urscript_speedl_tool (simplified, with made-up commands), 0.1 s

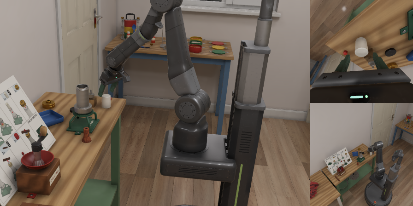R -203 657 1662, -32 92 24, -60 0 -80, 69. Base. Camera 737, 2 39 92, 100 -5 0

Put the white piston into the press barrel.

speedl(in_tool([0.022, -0.002, 0.057, 0.00, 0.00, 0.00]), a=5)
rq_move(96)
set_base([0.000, 0.000, 0.00])
